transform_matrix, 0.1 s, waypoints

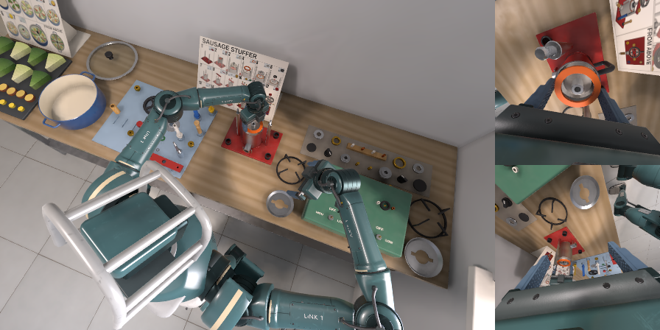R 441 -185 326, 10 41 -91, -100 2 -10, 110. L 594 112 166, -1 0 -100, 96 -27 -1, 82. Base. Camera 135 -178 1081, 30 20 -93, 60 -80 2
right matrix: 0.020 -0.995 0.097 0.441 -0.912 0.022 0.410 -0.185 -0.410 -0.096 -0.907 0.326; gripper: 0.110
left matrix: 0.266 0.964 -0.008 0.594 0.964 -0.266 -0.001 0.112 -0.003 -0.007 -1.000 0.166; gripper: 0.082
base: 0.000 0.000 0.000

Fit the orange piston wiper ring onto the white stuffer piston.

right matrix: 0.020 -0.995 0.097 0.442 -0.912 0.022 0.410 -0.185 -0.410 -0.096 -0.907 0.325
left matrix: 0.267 0.964 -0.008 0.593 0.964 -0.267 -0.001 0.111 -0.004 -0.008 -1.000 0.159; gripper: 0.072
